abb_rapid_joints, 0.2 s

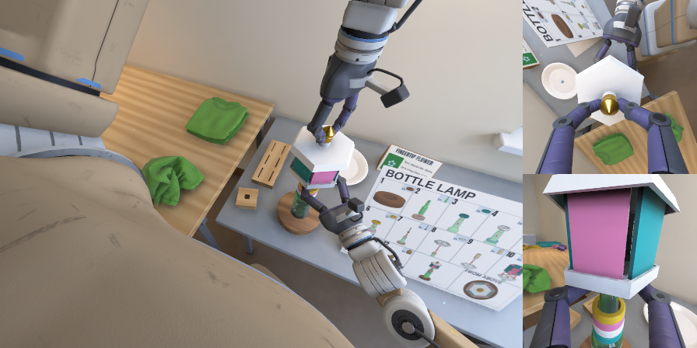R joints 39 16 -91 96 25 -7 127, 377 129 254, 48 88 2, 88 -48 0, 29, tips 0 -23 146, 0 23 147. L joints 132 11 -112 96 -73 38 160, 382 136 384, 0 0 -100, -98 21 0, 17, tips 0 17 145, 0 -17 146. Torso joints 508. Base. Head 40 55. Camera 76 47 667, 44 37 -82, 64 -77 0
T_ROB_R: MoveAbsJ [38.6,15.6,-91.4,96.0,24.9,-7.1,127.4], vmax, fine, tool0;
T_ROB_R: g_MoveTo 29.3;
T_ROB_R: Set_thumb [0.0,-22.8,145.6];
T_ROB_R: Set_index [0.0,23.2,146.8];
T_ROB_L: MoveAbsJ [132.1,11.1,-112.3,95.7,-72.6,38.4,160.4], vmax, fine, tool0;
T_ROB_L: g_MoveTo 17.0;
T_ROB_L: Set_thumb [0.0,16.6,144.7];
T_ROB_L: Set_index [0.0,-17.0,145.5];
Set_torso [508.5];
Set_base [0.0,0.0,0.0];
Set_head [40.0,55.1];

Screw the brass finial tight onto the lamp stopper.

T_ROB_R: g_MoveTo 14.6;
T_ROB_R: Set_thumb [0.0,-16.9,143.8];
T_ROB_R: Set_index [0.0,15.3,144.8];
T_ROB_L: MoveAbsJ [134.3,10.4,-115.6,96.4,-68.7,40.1,144.7], vmax, fine, tool0;
T_ROB_L: g_MoveTo 2.3;
T_ROB_L: Set_thumb [0.0,-14.4,127.7];
T_ROB_L: Set_index [0.0,27.1,116.0];
